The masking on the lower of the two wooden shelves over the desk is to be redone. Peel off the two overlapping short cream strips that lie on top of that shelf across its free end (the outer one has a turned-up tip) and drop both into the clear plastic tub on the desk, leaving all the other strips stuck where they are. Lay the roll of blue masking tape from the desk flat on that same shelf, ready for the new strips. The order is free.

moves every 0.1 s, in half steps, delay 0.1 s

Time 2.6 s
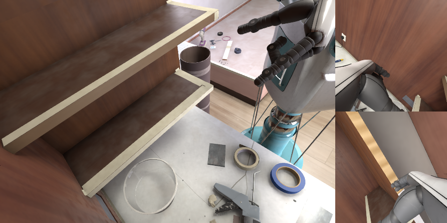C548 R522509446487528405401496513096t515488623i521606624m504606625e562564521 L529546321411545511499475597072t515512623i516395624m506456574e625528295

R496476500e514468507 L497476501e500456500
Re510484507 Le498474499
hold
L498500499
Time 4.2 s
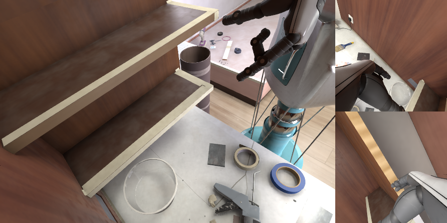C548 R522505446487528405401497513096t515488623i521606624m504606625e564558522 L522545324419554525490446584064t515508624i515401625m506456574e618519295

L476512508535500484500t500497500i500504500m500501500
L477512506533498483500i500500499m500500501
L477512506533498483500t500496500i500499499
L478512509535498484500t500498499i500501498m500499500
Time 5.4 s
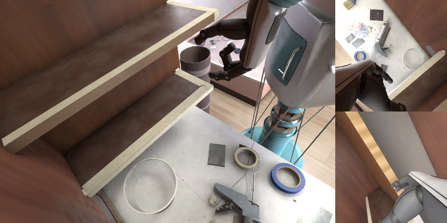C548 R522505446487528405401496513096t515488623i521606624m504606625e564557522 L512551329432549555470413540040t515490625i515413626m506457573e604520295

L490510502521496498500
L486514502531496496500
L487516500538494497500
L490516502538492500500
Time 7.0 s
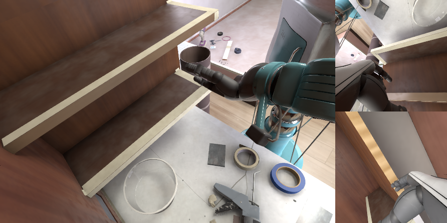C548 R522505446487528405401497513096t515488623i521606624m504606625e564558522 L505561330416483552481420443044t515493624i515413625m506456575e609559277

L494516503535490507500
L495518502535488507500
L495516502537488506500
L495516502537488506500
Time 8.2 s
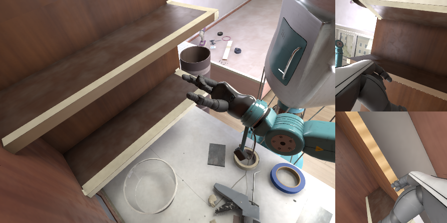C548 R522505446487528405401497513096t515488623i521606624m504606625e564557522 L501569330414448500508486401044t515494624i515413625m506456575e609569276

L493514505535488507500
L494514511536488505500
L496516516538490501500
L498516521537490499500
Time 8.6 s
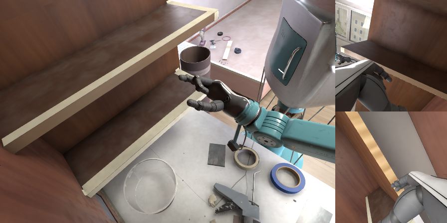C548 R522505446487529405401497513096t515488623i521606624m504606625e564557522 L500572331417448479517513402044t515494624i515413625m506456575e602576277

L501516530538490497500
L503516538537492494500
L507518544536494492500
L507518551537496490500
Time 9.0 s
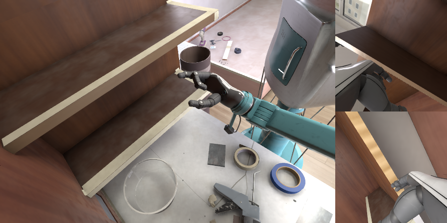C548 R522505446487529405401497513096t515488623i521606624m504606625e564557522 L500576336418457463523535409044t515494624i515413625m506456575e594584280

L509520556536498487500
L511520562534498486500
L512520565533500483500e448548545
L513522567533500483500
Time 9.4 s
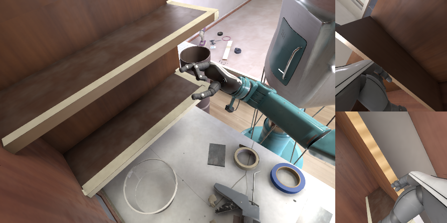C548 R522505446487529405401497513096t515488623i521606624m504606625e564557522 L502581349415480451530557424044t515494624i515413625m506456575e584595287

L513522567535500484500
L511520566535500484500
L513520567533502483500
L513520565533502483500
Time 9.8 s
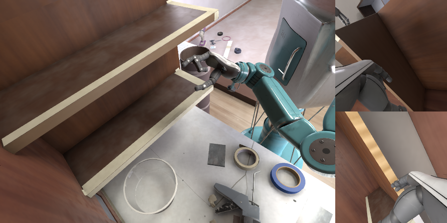C548 R522505446487529405401497513096t515488623i521606624m504606625e564558522 L505587363414503449538570440044t515494624i515413625m506456575e574606300

L512520565534500482500
L512522565534500482500
L512522565533500483500
L510522564535500484500
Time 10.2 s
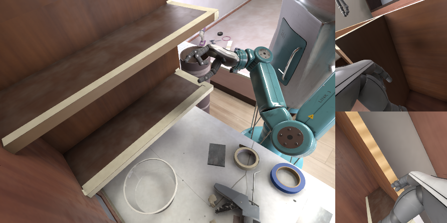C548 R522505446487529405401497513096t515488623i521606624m504606625e564557522 L508593377416527453548577459044t515494624i515413625m506456575e567617317

L510520564535500484500
L512520565533502483500
L513522563533502483500
L511524562534500482500
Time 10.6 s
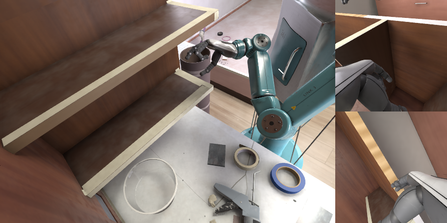C548 R522505446487529405401497513096t515488623i521606624m504606625e564558522 L510598391420548463558579478044t515494624i515413625m506456575e565624335

L510522564534500482500
L510522564535502484500
L509522561535502484500
L510524559533500483500e513506558
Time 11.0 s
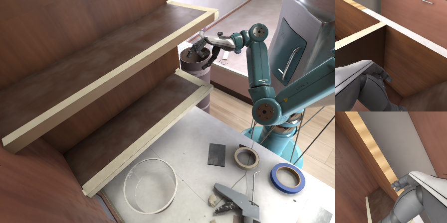C548 R522505446487528405401497513096t515488623i521606624m504606625e564558522 L513603404427564476566575496044t515494624i515413625m506456575e568628352

L511524562533500483500e498494546
L510522559532502485500e489486535
L508518549527502487500e487484525
L506514537522500489500e490488520
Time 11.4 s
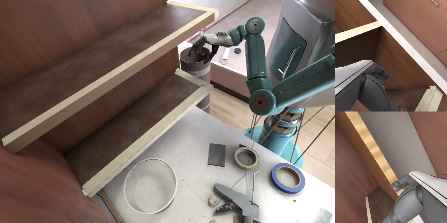C548 R522505446487528405401497513096t515488623i521606624m504606625e564558522 L515609419436577496576564514044t515494624i515413625m506456575e568628362

L504510527515500492500e493490514
L503508520510502494500e496494507
Le498498504
L500500500503500499500
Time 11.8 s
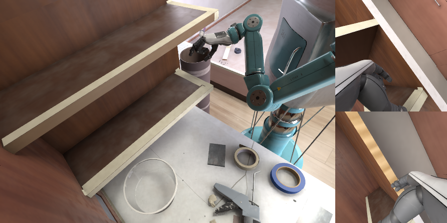C548 R522505446487528405401497513096t515488623i521606624m504606625e564557522 L516611425441580504579558520044t515494624i515413625m506456575e567626365

hold
L500500500
L496504503e496496495
L487516504e486490488
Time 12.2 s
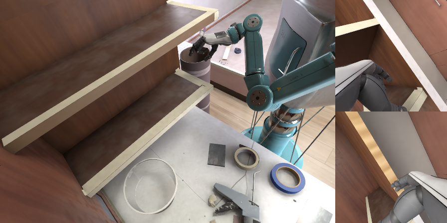C548 R522505446487528405401496513096t515488623i521606624m504606625e564558522 L516611424441580504579557521044t515494624i515413625m506456575e567626365

R500500500 L475530505e479486480
L462546508e485490481
L455552508500498500500e495496488
L456550507
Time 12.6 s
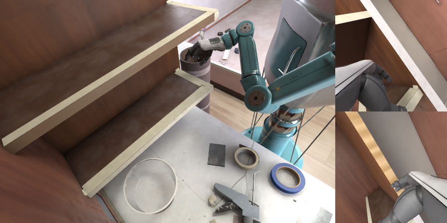C548 R522505446487528405401497513096t515488623i521606624m504606625e564558522 L510619426441580504579557521044t515494624i515413625m506456575e563624362

L461546505
L465540502
L469532500
L474526498
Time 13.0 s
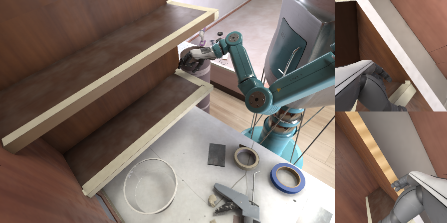C548 R522505446487529405401497513096t515488623i521606624m504606625e564557522 L502628427441580503579557521044t515494624i515413625m506456575e564624361

L481520497
L490510497
hold
hold
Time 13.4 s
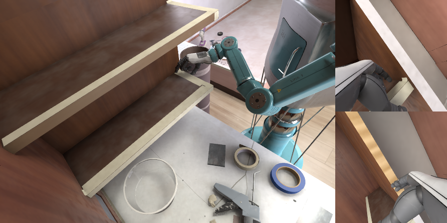C548 R522505446487528405401497513096t515488623i521606624m504606625e564557522 L498631426441580503579557521044t515494624i515413625m506456575e564625361

hold
L494512499
L486526497
L484532496
L490528497
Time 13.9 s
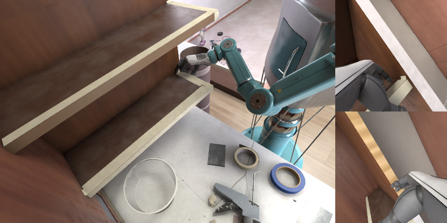C548 R522505446487528405401496513096t515488623i521606624m504606625e564557522 L497634426441580503579557521044t515494624i515413625m506456575e564625360

L496522498
L499522497
L499524497
Li500504501m500501500
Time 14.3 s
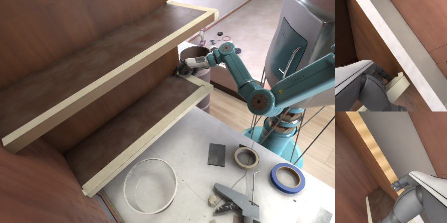C548 R522505446487528405401496513096t515488623i521606624m504606625e564557522 L496636426439579504578559521046t515494624i515410625m506456574e565626360

L497524496
Li500505501m500502500
L501526498i500506501m500503500
L506526501
L509526505i500507500
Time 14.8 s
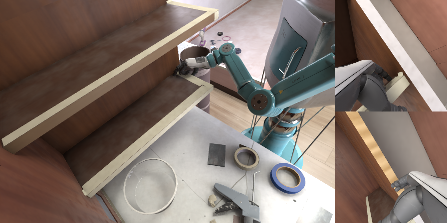C548 R522505446487528405401496513096t515488623i521606624m504606625e564558522 L496636426439579504578559521046t515494624i515410625m506455575e565626360

L512526506
L516526508i500509500m500504499
L520524510i500510501
L520524510i500511501m501504499
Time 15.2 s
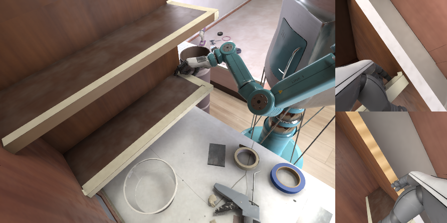C548 R522505446487529405401496513096t515488623i521606624m504606625e564558522 L498637427439579504578559522047t515494624i515409625m506455575e566626361

L518524509i500512501
L520524510i501513500m501505498
L521524511i501514500
L521524511i501515500m500505498
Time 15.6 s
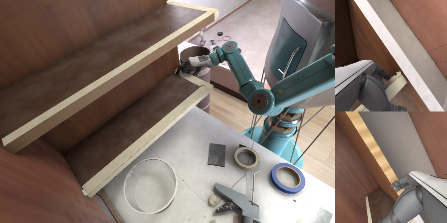C548 R522505446487529405401496513096t515488623i521606624m504606625e564558522 L500637428440580504578558521047t515494624i514407625m507457574e567627361

L516518508i502520501m500502499
L516516508i502523501m500498500
L518518509i502525501m500497501
L519520512i501527501m500497501
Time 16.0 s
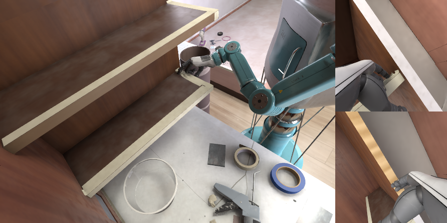C548 R522505446487529405401497513096t515488623i521606624m504606625e564557522 L503638429439579503578559522048t515494624i515403624m507459573e568628362

L520522513i502529500
L521522511i502532500
L520522510i503535500
L516522508i502536499
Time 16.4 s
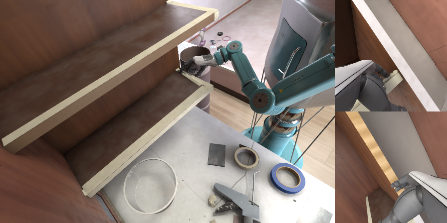C548 R522505446487529405401496513096t515488623i521606624m504606625e564557522 L505638431438578504577560522049t515494624i515402624m507457574e569628364

Li502538498
Li502540498
Li503541497
Li503542497
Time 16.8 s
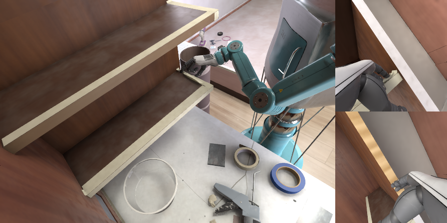C548 R522505446487529405401496513096t515488623i521606624m504606625e564558522 L505638431438578503577560522048t515494624i515404624m507457574e569629364

Li503542496
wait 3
Li504541495
hold
hold
L507512504e493494501
L505496503e479482498
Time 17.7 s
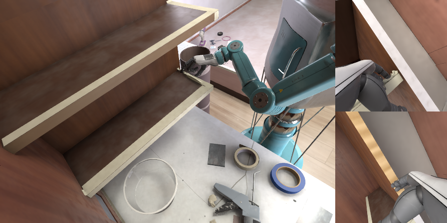C548 R522505446487529405401496513096t515488623i521606624m504606625e564558522 L505637431437578503576560522046t515494624i516408625m507457574e569628364

L504492502e477480497
L502498501t499497501i500519498e481484497
L500506500t500497500i499506499e486488497
L498508499t500495500i499504499e488490496
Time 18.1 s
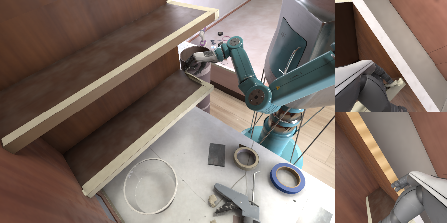C548 R522505446487528405401496513096t515488623i521606624m504606625e564557522 L505634431439579504578559522035t515493624i516427625m507457574e565624363

L496506498t500497500i499503500e492492498
L495504497t500496500
L493504496i499502500
L493504496i500503500
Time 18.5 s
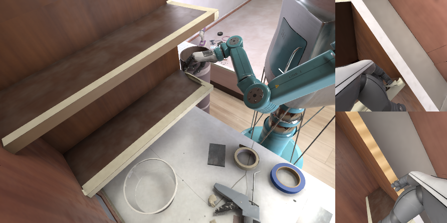C548 R522505446487528405401496513096t515488623i521606624m504606625e564557522 L505633431440580504578558521030t515488624i515428625m507457574e563623363

L493504496t500496500i500496500
L495502497t500497500i500498501
L495502497t500499500i500499500
L495498497t500495500i500506500m500499499
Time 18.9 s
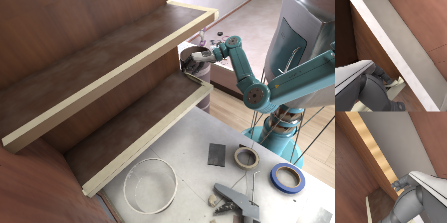C548 R522505446487528405401497513096t515488623i521606624m504606625e564557522 L504634431440580504579558521028t515485624i515426625m507457574e562622362

L495496497t500494499i501508499m500500498
L496496498t500494499m500500497
L496498500t500495499i500506499m500500497
L496498500t500496500i500505499
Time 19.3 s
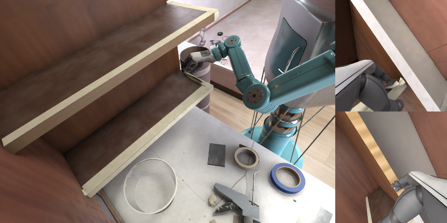C548 R522505446487528405401496513096t515488623i521606624m504606625e564557522 L503633430441580504579557521020t515479623i516432625m507457571e562622362

L496498500i500505499m500499498
L496498498t500497500
L495498497t500497500i500504500
L494496499
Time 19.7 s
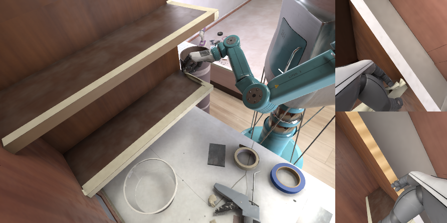C548 R522505446487528405401496513096t515488623i521606624m504606625e564557522 L502632430441580504579557521014t516475624i516436624m507456569e562622362

L494496499t500497500i500503500
L496496500t500496500i500504500
L496498498t500495499i501505499m500500499
L496498498t499499501i499499501m499501505
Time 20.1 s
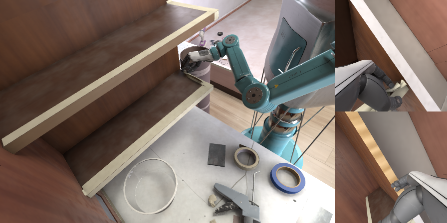C548 R522505446487528405401497513096t515488623i521606624m504606625e564557522 L501631430441580504579557521010t516472624i516439624m507456569e561621362

L496496498t500495501i500500501
L496496500t500499501
L494498499t500496500i500503500
L496498498t499495500i500504500e504504502
